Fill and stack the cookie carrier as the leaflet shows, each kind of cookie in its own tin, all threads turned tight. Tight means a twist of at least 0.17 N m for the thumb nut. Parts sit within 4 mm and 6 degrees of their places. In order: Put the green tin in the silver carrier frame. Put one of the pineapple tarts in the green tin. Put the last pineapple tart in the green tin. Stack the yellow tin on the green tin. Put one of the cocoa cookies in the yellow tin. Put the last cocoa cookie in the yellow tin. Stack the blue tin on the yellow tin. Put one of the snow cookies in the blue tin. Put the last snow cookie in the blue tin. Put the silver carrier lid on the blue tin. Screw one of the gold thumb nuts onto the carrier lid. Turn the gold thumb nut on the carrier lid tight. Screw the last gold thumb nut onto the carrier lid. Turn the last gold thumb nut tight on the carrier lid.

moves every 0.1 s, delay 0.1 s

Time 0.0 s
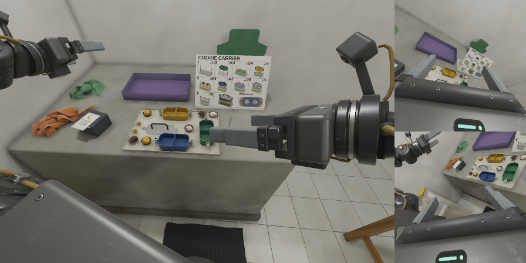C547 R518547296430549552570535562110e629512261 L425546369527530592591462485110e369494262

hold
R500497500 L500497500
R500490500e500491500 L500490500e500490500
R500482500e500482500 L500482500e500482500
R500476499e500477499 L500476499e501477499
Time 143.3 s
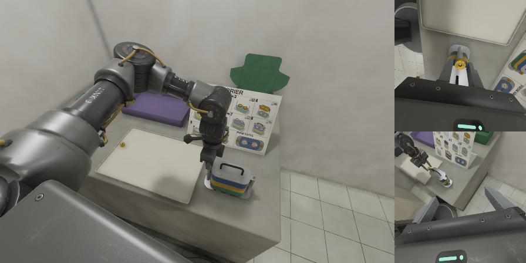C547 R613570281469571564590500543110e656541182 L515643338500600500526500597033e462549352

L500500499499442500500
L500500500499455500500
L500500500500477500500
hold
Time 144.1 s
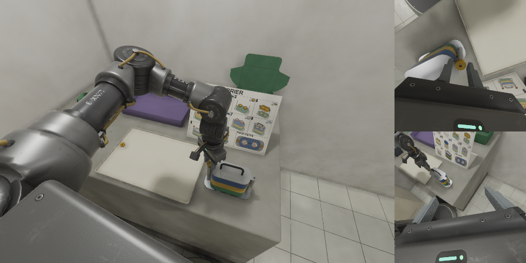C547 R613570281469571564590500543110e656541182 L515643338500600500446500584033e461551352

L500500500500501500496
hold
L500500500500500500496
hold
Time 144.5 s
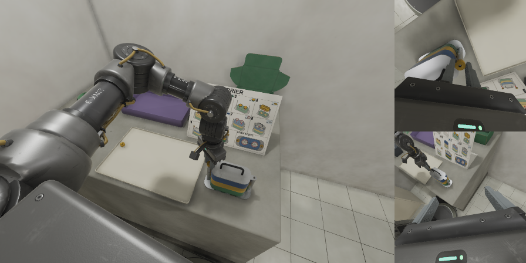C547 R613570281469571564590500543110e656540182 L515642338500600500447500585025e461549352

L500500500
L500500500500512500500
L500500500500535500496
L500500500500551500500
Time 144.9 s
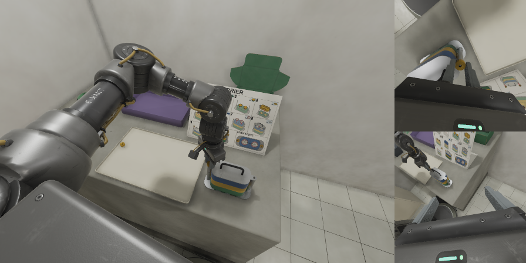C547 R613570281469571564590500543110e656540182 L515642338500600500457500590023e461549352

L500500500500557500500e504489499
L500500500500558500500
L500500500500559500500
L500500500500558500500
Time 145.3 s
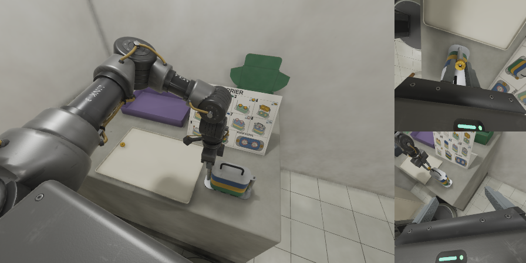C547 R613570281469571564590500543110e656541182 L515643338500600500537500593023e462546352

L500500500500558500500e506489498
L500500500500557500500
L500500500500557500500
L500499500501557500500
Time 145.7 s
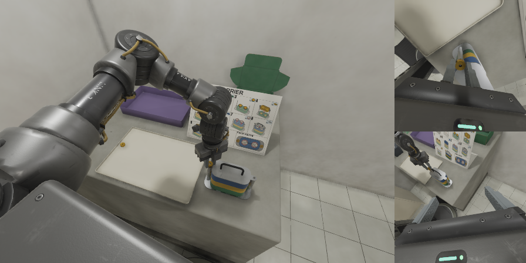C547 R613570281469571564590500543110e656541182 L515643338500600500594500535023e464542351

L500499500501558500500
L500499500500558500500e507490497
L500499500500558500500
L500499500500558500500
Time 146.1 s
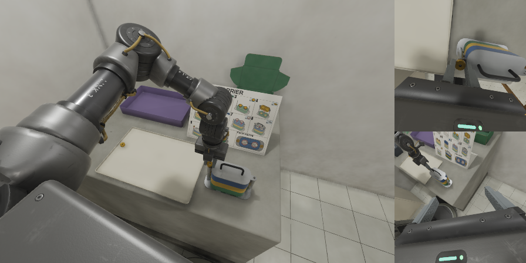C547 R613570281469571564590500543110e656541182 L515643338500600500589500454023e466539350

L500499500500558500500e506488497
L500499500500558500500
L500499500500557500500e502498499
L500499500500557500500
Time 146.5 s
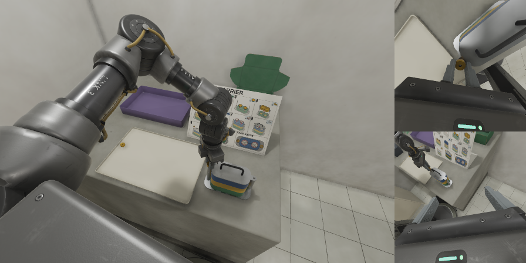C547 R613570281469571564590500543110e656541182 L515643338500600500526500403023e469535349

L500499500500558500500e500501500
L500499500500558500500e498502501
L500499500500558500500
L500499500500558500500e499498500
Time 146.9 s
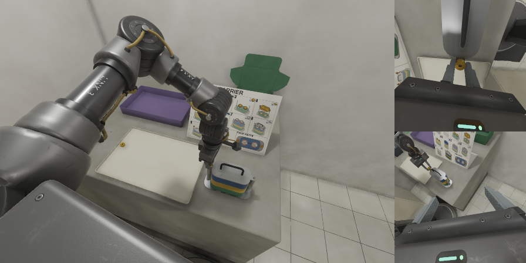C547 R613570281469571564590500543110e656541182 L515643338500600500446500416023e468536349

L500499500500558500500e499499500
L500499500500558500500
L500499500500558500500
L500499500500546500500
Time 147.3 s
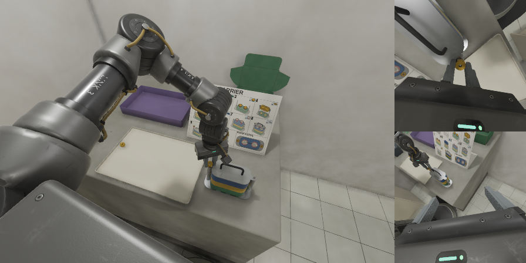C547 R613570281469571564590500543110e656541182 L515643338500600500401500484023e468535349

L500499500500523500500
hold
hold
L500499500500500500500
L500499500500500500510
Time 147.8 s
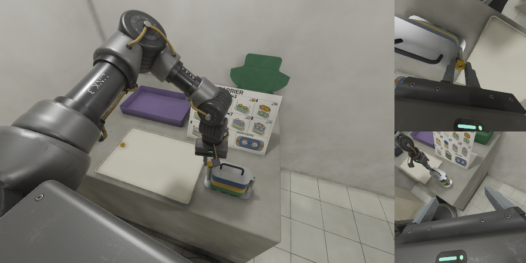C547 R613570281469571564590500543110e656541182 L515643338500600500401500515023e470533349

hold
hold
hold
L499500500500496500500
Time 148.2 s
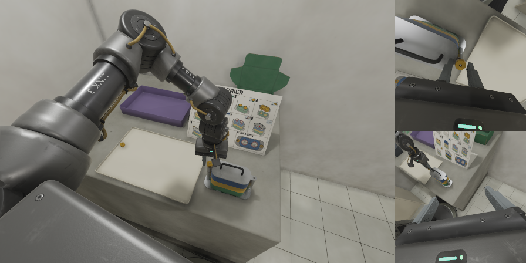C547 R613570281469571564590500543110e656541182 L515643338500600500401500515033e469533349

L499500500500477500500
L500500499500456500500
L500500499500445500500
L500500500500442500500
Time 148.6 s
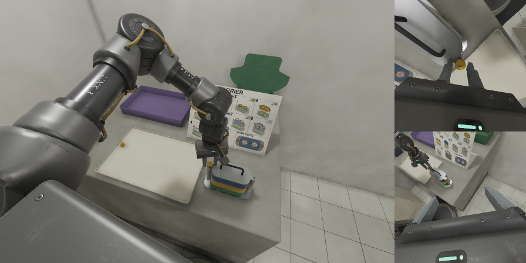C547 R613570281469571564590500543110e656541182 L515643338500600500404500473033e468534349

L500500501500441500500
L500500500500442500500e496508502
L500500500500442500500
L500500500500442500500
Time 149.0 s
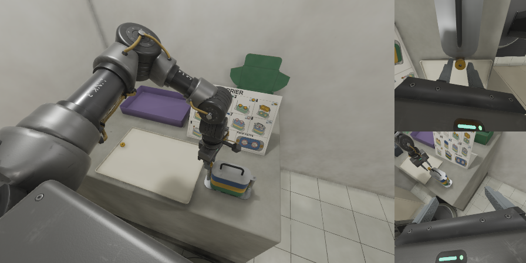C547 R613570281469571564590500543110e656541182 L515643338500600500455500411033e466539350

L499500500500442500500
L499500500500443500500e497507501
L500501499500442500500
L500500500500443500500
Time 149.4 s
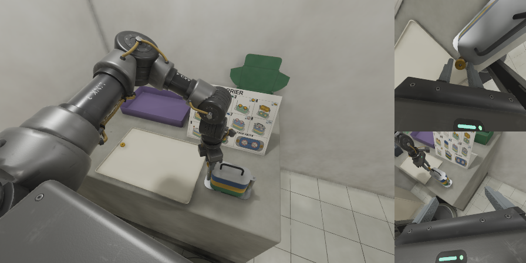C547 R613571281469571564590500543110e656541182 L515643338500600500536500407033e464543351

L500500500500442500500
L499500500500442500500
Re500500499 L500500500500442500500e498507500
L500500500500442500500
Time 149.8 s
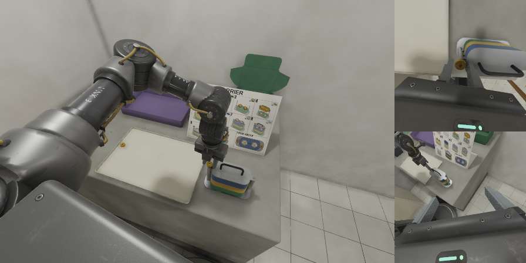C547 R613571281469571564590500543110e656541182 L515643338500600500593499464033e462547352

L500499500500442501500e500505500
Re500498499 L500500499500442501500e502497500
Re501503501 L500500500500443500500
L500500500500442500500
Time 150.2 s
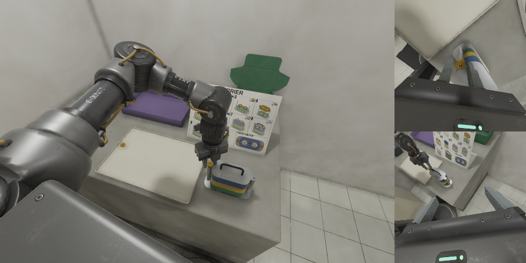C547 R613570281469571564590500543110e656540182 L515643338500600500589500546033e462548352

L500500500500442500500e500499500
L499501500500442500500e502495499
L500499500500442500500
Re500500500 L500499499500442500500e499504500
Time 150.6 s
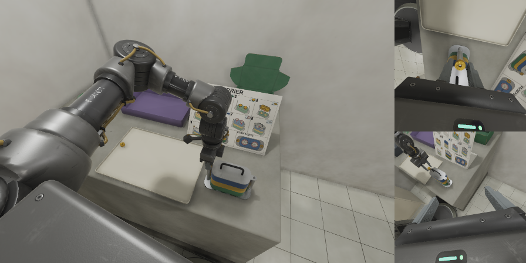C547 R613570281469571564590500543110e656541182 L515643338500600500526500597033e462548352

L500500500500442500500e501497500
L499500500500446500500
L500500500500466500500
L500500500500486500500
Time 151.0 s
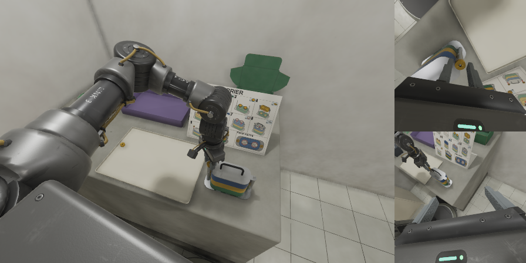C547 R613570281469571564590500543110e656541182 L515643338500600500451500587033e462548352

L500500500
L500500500500500500493
hold
hold
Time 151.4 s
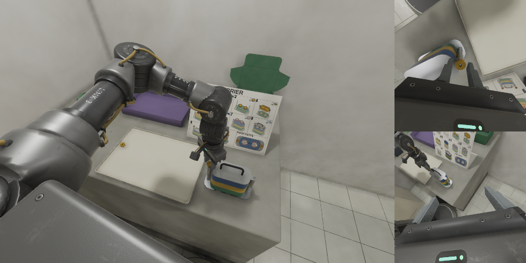C547 R613570281469571564590500543110e656541182 L515643338500600500446500584033e462549352

L499500499500500500493
L499500500500500500493
hold
L500500500500504500493
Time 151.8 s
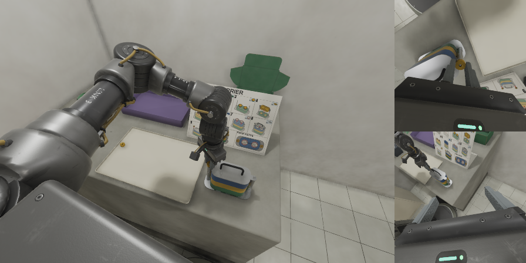C547 R613570281469571564590500543110e656541182 L515643338500600500446500584023e462549352

L500500500500523500500e503494499
L500500500500543500500
L500500500500554500500
L500500500500555500500e503492499
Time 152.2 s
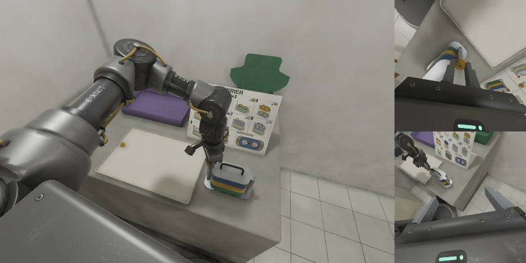C547 R613570281469571564590500543110e656541182 L515643338500600500484500599022e462547352

L500500500500556500500
L500500500500556500500
L500500500500555500500e506488498
L500500500500555500500
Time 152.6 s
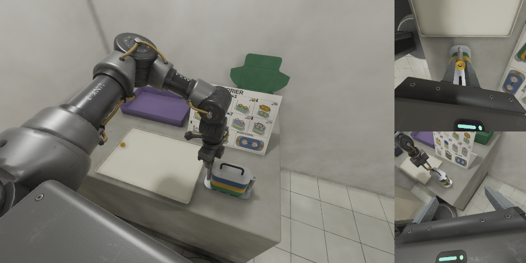C547 R613570281469571564590500543110e656541182 L515643338500600500560500580022e463544352

L500500500500556500500
L500500500500557500500
L500500500500556500500
L500500500501555500500e507490497
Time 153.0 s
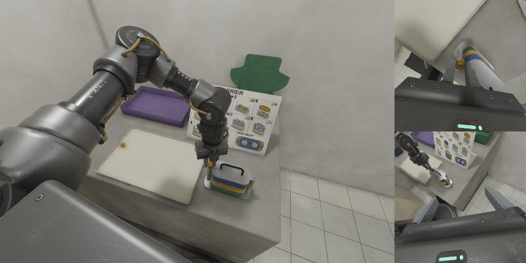C547 R613571281469571564590500543110e656541182 L515643338500600500599500512022e465540351

L500500500501556500500
L500500500500557500500
L500500500500556500500
L500499500500552500500e502497499
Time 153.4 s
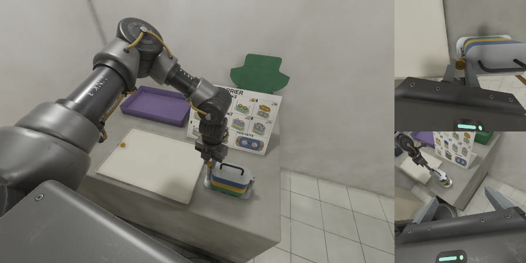C547 R613570281469571564590500543110e656541182 L515643338500600500577500436022e467536350

L500499500500533500500
L500499500500513500500
hold
hold
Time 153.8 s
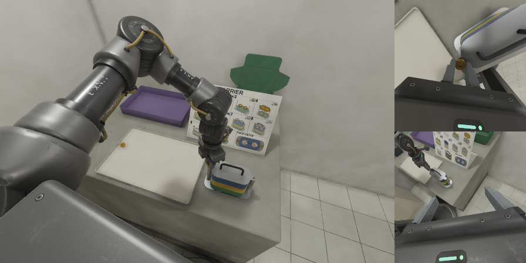C547 R613570281469571564590500543110e656541182 L515643338500600500546500411022e468536350

L500499500500523500500
L500499500500542500500
L500499500500534500500
hold
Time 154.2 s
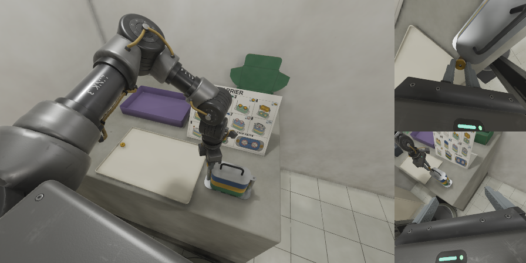C547 R613570281469571564590500543110e656541182 L515643338500600500512500401022e469535349

hold
hold
L500499500500524500500e498505501
L500499500500543500500
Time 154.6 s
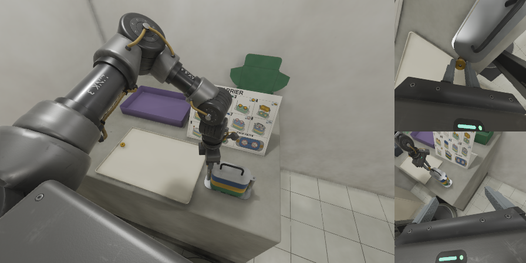C547 R613570281469571564590500543110e656541182 L515643338500600500504500400023e469534349

L500499499500535500500
hold
L500499499500504500504
hold
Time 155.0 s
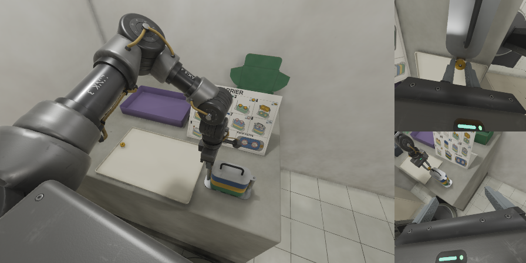C547 R613570281469571564590500543110e656541182 L515643338500600500466500406023e469534349

hold
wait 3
L500500499500524500500e498501501
L500500499500543500500e496505502
L499500499500535500504
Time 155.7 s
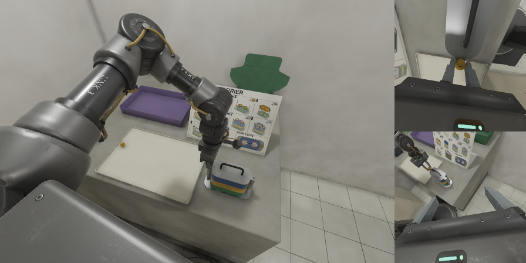C547 R613570281469571564590500543110e656541182 L515643338500600500456500410024e469535349

hold
hold
hold
hold
hold
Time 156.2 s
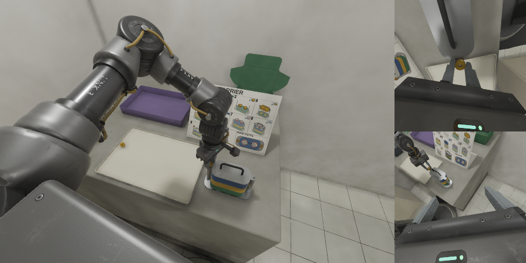C547 R613570281469571564590500543110e656541182 L515643338500600500431500428024e468535350

L499500500499500500510
hold
L500499500500500500500
hold
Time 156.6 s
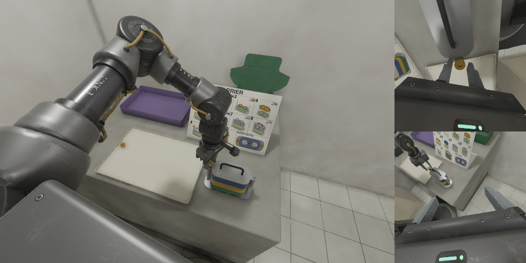C547 R613570281469571564590500543110e656541182 L515643338500600500430500428034e468536350

L500500500
hold
hold
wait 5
L500492500
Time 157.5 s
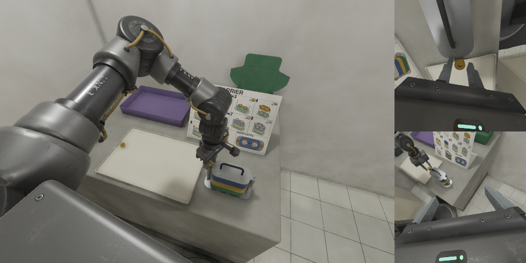C547 R613570281469571564590500543110e656541182 L515643338500600500430500428034e468535350

L498484500500499500500
L493481503500495500500
L486485505500489500500
L474496511500479500500
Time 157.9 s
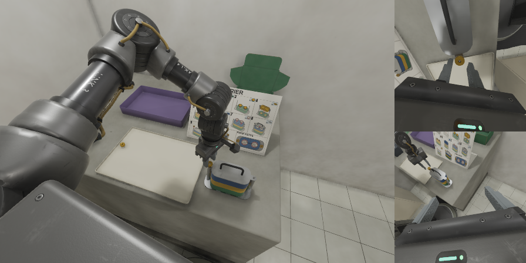C547 R613570281469571564590500543110e656541182 L514638339500600500433500426034e465532350

L462507516500470500506
L456512520500465500500
L455512519500464500500e451520505
L455511519500464500500e450521502
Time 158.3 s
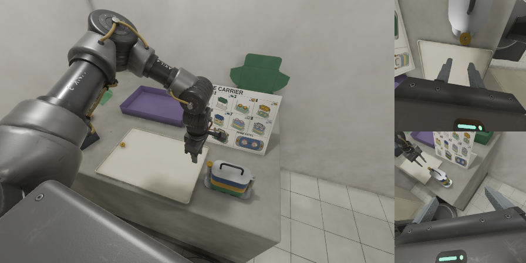C547 R613570281469571564590500543110e656541182 L500639345500600500466500406040e451534352

L455512518500465500500e451516499
L457511518500465500500
L456512518500464500500
L456512519500465500500
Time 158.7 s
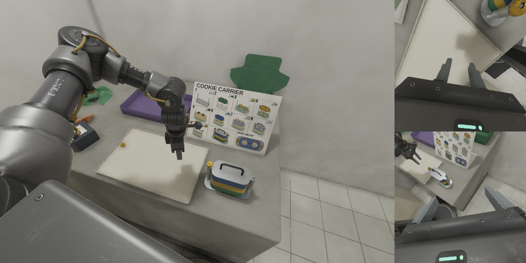C547 R613571281469571564590500543110e656541182 L482644352500600500517500401040e430541352

L455512519500465500500
L456511519500465500500e460516488
L456511519500464501500e462516488
L456511519500464501500e468512488
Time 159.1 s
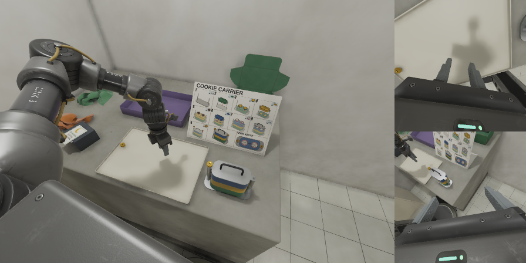C547 R613571281469571564590500543110e656541182 L463649360501600500563499423040e413547347

L456512518500464500500e471508487
L457511519501465500500e474508487
L456512519501465501500e478510488
L456511518500465500500e481509490
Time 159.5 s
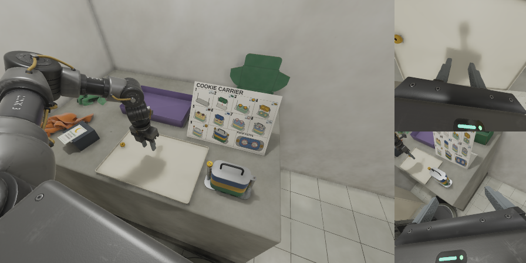C547 R613570281469571564590500543110e656541182 L445653368500600500594500465040e401551342

L456511518500465500500
L456511519501465500500
L456511519500465500500
L457511519500465500500
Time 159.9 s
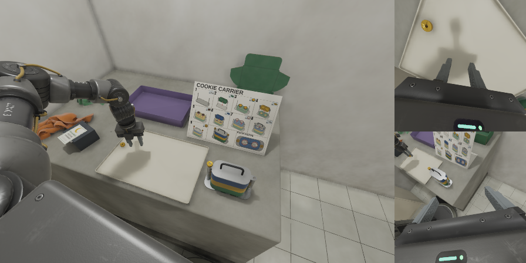C547 R613570281469571564590500543110e656541182 L426658376500600500599500516040e393555337

L458511518500466501500
L463510516501470501500
L471507512501477500500
L484504506500487500500
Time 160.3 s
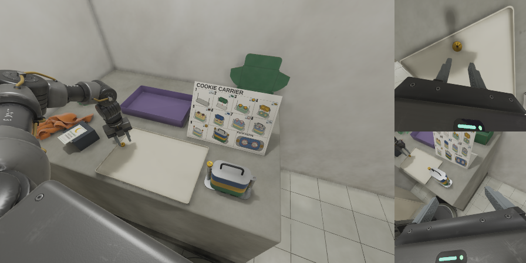C547 R613570281469571564590500543110e656541182 L409663383500600500580500560040e392559336

L494501502
hold
hold
hold
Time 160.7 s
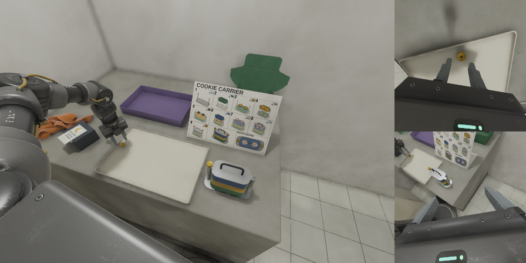C547 R613570281469571564590500543110e656541182 L405664385500600500572500569040e392560336

L497509503
L495518505
L497522504
L499519502
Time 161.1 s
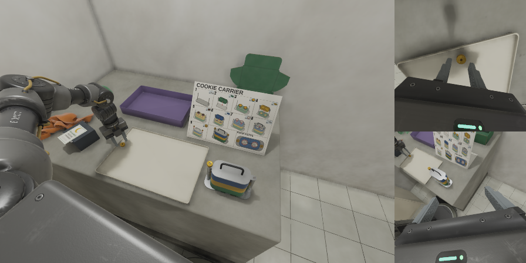C547 R613570281469571564590500543110e656541183 L404667386500600499573500569040e394562337

L500511501
hold
hold
L500500499501500500494
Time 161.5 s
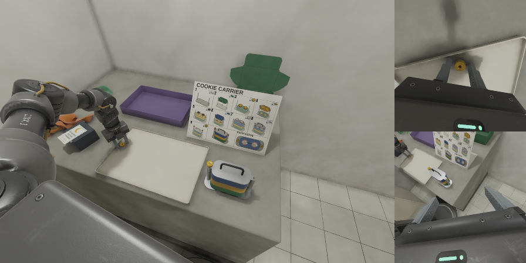C547 R613570281469571564590500543110e656541182 L404672387500600500573500569040e396566337

hold
hold
L500500500500500500494
hold
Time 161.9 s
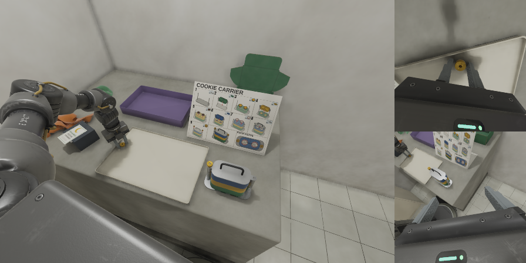C547 R613570281469571564590500543110e656541182 L404673387500600500573499569034e395566337

L500499500500500500494
hold
L500500500500500500494
hold
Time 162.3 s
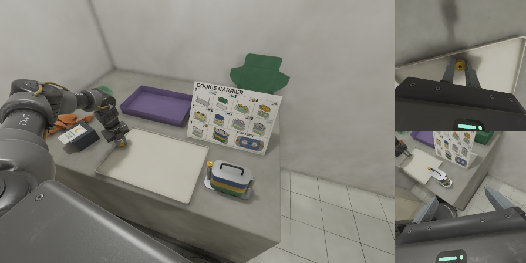C547 R613570281469571564590500543110e656541182 L404673387500600500573500569023e395566337

L500500500500500500494
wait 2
L506490497500498500500
L515481494500495500500e493484498
L530478488500490500500
L541482482499486500500
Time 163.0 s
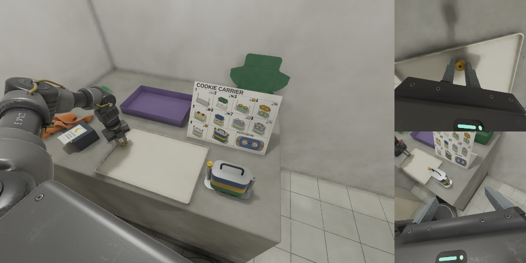C547 R613570281469571564590500543110e656541182 L407669385500600501570499571023e394563336

L549483480499484500500
L550484480499484500500
L550484480500484500500
L549484480500484500500
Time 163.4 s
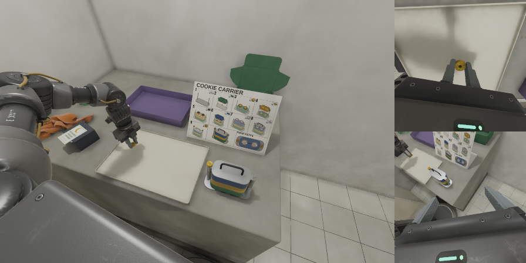C547 R613570281469571564590500543110e656541182 L425661378500600500553500585023e393560337

L549483480499484500500e516495510
L550483480499484499500e521494513
L550483480499484500500
L549484480500484500500
